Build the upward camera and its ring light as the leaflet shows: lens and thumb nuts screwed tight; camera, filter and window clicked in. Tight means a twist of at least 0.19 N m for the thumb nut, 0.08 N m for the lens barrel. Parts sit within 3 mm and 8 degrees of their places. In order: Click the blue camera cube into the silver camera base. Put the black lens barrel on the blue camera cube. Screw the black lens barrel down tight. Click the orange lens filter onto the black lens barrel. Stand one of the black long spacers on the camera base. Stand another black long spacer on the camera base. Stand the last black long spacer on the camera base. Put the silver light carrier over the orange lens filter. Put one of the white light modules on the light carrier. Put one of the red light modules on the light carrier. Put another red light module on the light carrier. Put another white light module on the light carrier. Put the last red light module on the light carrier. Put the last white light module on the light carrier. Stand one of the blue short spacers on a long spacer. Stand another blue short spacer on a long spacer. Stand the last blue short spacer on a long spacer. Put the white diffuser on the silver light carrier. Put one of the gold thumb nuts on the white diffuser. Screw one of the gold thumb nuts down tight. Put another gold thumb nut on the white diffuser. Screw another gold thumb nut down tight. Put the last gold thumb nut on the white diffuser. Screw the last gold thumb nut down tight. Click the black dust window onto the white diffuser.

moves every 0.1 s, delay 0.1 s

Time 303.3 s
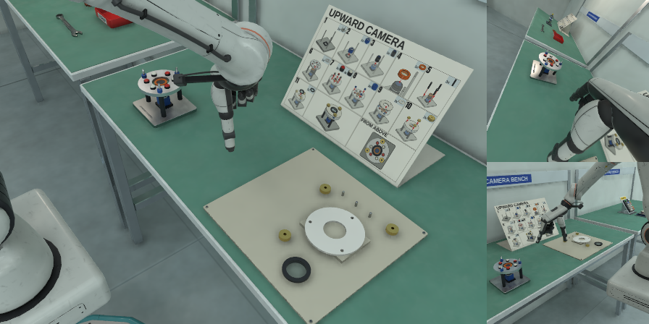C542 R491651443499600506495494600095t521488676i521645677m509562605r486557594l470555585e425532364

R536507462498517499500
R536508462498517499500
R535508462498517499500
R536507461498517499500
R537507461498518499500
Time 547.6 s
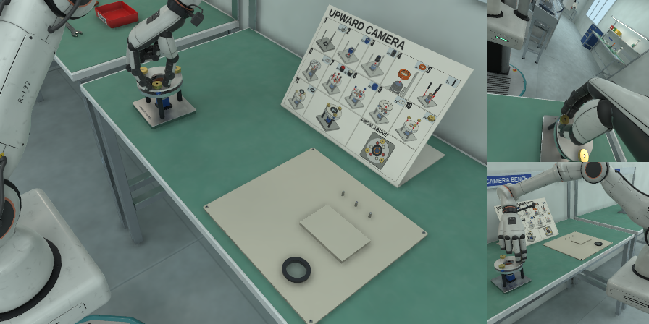C542 R442649489500600500400500491020t521545677i533587678m509587678r486557594l470555585e428557409

R500499498500519500500t500500499i500494500m500495500
R500498498500536500500i500499499m500498499
R501498498501545500500t501508498i500497498r500500499l500500499
R501498498502549500500t502514497i499496498m500497498r500500496l500500497
R500497497502549499500t502516496i499493498m499494497l501500496
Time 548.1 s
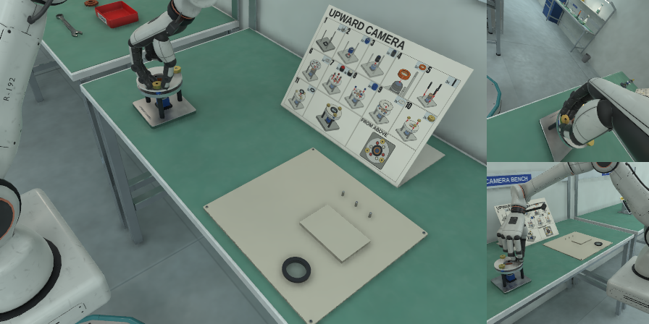C542 R442649488500600498415501553016t520547677i534585678m509585678r486557592l470555583e425544396

R499497497502548499500r500500496l501501496
R499497498503545499500t503513497r500500496l501501496
R499497498503541498500r500500496l501501496
R499497499502535498500m500495498r500501496l500501497
R499497499502531499500i498493498r500501496l500501497
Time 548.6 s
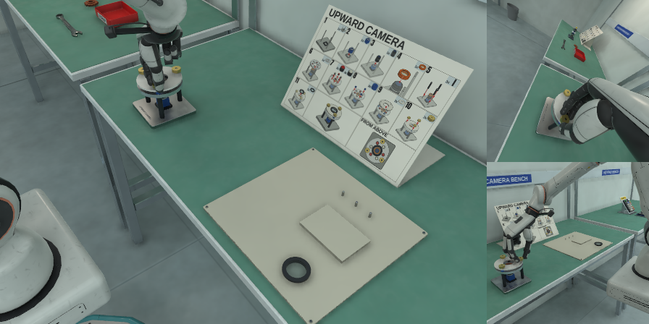C542 R442649488499600499480501598015t520548677i534585678m508584677r486557585l470557577e413532379

R499497499501526499500
R499497499501521498500r499501497l500501497
R499497500501517498500
R499497500501515499500t503513496r499502498l500501498
R499497499500513499500
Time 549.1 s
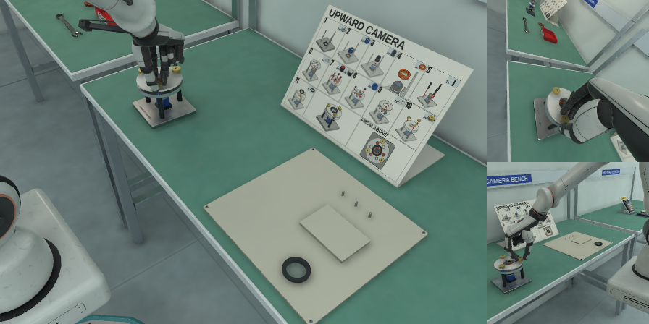C542 R442650488499600500520500598015t520548677i534585678m508584677r486559581l469559573e408530374

R499497499500512499500
R500497500500511499500r500502499
R500497500500511499500
R500497499501511499500
R500497499501512499500
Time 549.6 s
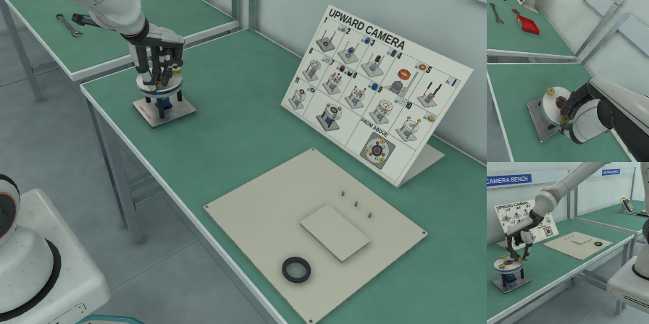C542 R442650488500600500541500591015t520548677i534585678m508585677r486561580l469559572e405529374

R500497500500514499500
R500497500500516499500
R500496500500519499500
R500496500500524500500
R499497500500533499500
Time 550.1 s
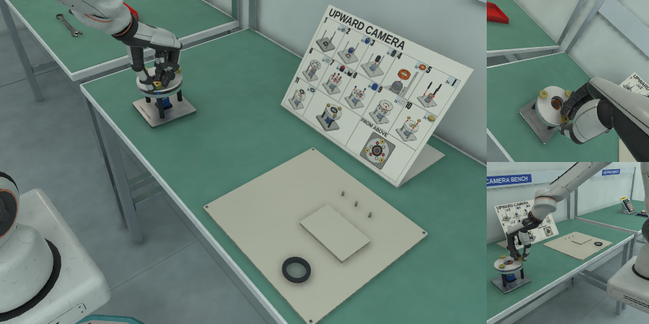C542 R442649488499600500570501572015t520548677i534585678m508585677r486561580l469559572e403530376

R498497500500541499500
R498497500500546499500
R498498500499548499500t504513497i498491497l500501500
R498498500499549499500
R498498501499550499500
